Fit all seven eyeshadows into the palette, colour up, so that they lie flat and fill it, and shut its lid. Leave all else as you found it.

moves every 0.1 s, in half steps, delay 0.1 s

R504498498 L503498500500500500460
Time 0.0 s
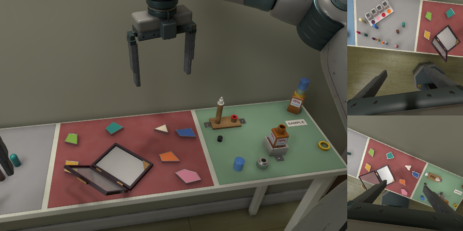C543 R496613408500600500591500540128e576558382 L406621333500600500591500540128e382568252

R507498501 L504500501500498500460
R514498502 L508504506500496500460
R535498505 L518516525500486500467
R563498511 L530532551499476502500
R595498520500502500500 L545552580499460502500
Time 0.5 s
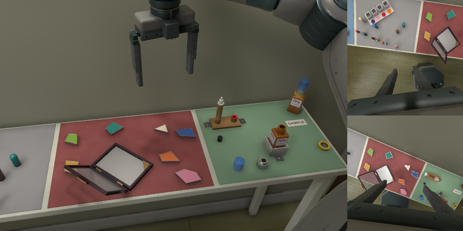C543 R498613409500600500591500540128e577558382 L407623335501600500590499544055e383568253

R620498528 L559570604499448502500
R635498529499504502500e614508504 L566582620502440501500e538498629
R640498529 L573588628502436501500e546504635
R640498529500504500500 L573588631503436500500e555510640
R640498529 L574590630503434500500e561520642
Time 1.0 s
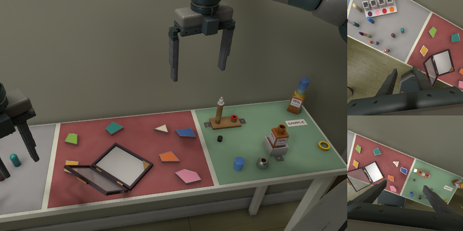C543 R522613414499600500592501539128e598559384 L418638356500600499568501573055e388567274

R640498529 L571590624503438500500e565528635
R642500530498502499500 L565592612503444500500
R642500530498502499500 L552590588503456500500
R640498529498504499500 L535590558503470500500
R640496529e590522476 L520584532503482500500
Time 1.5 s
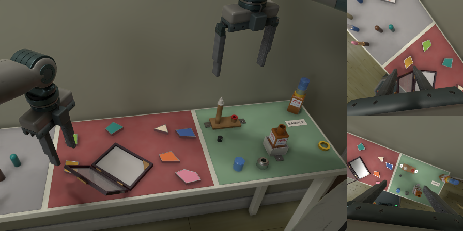C543 R550613421500600500593501537128e621563381 L431656379500600499535501594055e400572299

R639496527501504498500 L508574512
R633496525 L503554503
R621498523 L501536498
R595498520 L498518499502500501500
R565498513 L498508499
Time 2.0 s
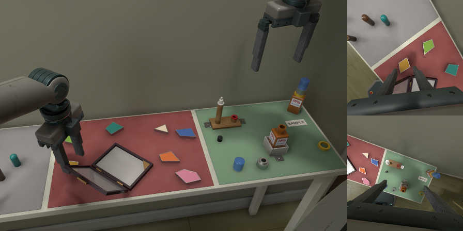C543 R576613427500600500593500535128e639568375 L433668382500600500530500595055e402579305

R535498505
hold
hold
R500498497500502500500
R500498497
hold
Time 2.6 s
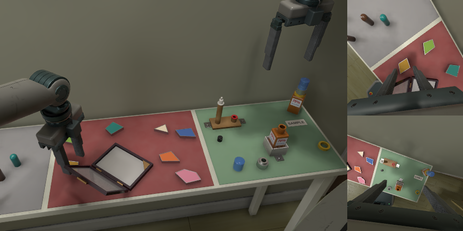C543 R582613428500600500594500535128e644570374 L433669382500600500530500595055e402579305

hold
hold
R498496496 L498498496
R498494493 L498496496
hold
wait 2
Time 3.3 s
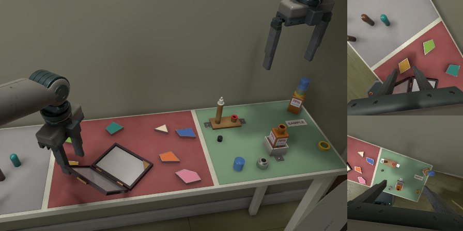C543 R582612428500600500594500535128e644569374 L433669382500600500530500595055e402579305

hold
L500502497
L498508496
L498518496e502510507
L498526496e502512507
L500526497
L500520497
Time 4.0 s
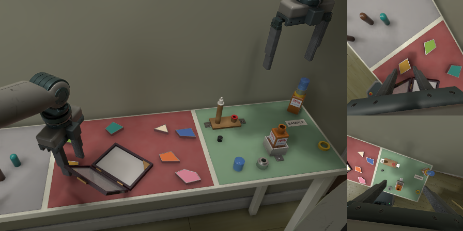C543 R582612428500600500594500535128e644569374 L433671381500600500530500595055e402580305

hold
hold
hold
hold
L500498497500500500483
hold
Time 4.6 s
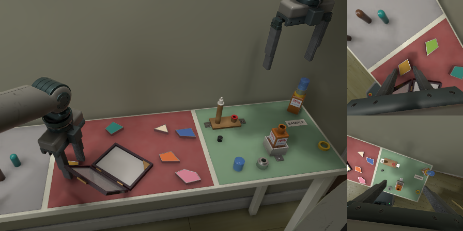C543 R582612428500600500594500535128e644569374 L433674381500600500530500595055e402581306

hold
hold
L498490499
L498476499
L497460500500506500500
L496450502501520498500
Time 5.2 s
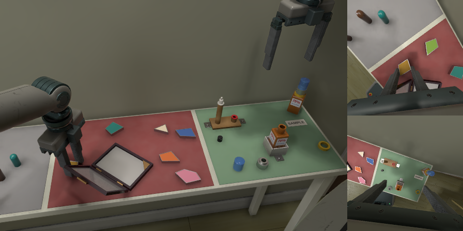C543 R582612428500600500594500535128e644569374 L433673381500600500530500595041e402581306

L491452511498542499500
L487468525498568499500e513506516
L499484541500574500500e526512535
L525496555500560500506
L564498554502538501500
